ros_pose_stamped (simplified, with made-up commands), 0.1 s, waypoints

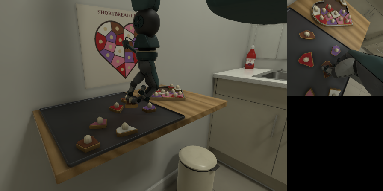R 395 76 60, 18 57 -80, -24 -76 -60, 0, tips 48 37 121, 20 43 118, 5 40 64. Base. Camera 26 406 234, 68 -68 -30, -71 -71 -1
pose: {position: {x: 0.3945, y: 0.0758, z: 0.0596}, orientation: {x: -0.938, y: 0.142, z: -0.049, w: 0.314}}
gripper: {position: 0.0000}
thumb: {thumb_x: 0.0477, thumb_y: 0.0370, thumb_z: 0.1210}
index: {index_x: 0.0203, index_y: 0.0433, index_z: 0.1182}
middle: {middle_x: 0.0051, middle_y: 0.0400, middle_z: 0.0643}
base: {forward: 0.0000, left: 0.0000, turn_left: 0.000}

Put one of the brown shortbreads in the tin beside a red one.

pose: {position: {x: 0.4055, y: 0.0524, z: 0.0665}, orientation: {x: -0.947, y: 0.051, z: -0.017, w: 0.317}}
thumb: {thumb_x: 0.0451, thumb_y: 0.0388, thumb_z: 0.1212}
index: {index_x: 0.0202, index_y: 0.0425, index_z: 0.1177}
middle: {middle_x: 0.0051, middle_y: 0.0401, middle_z: 0.0643}
base: {forward: 0.0002, left: 0.0000, turn_left: 0.000}
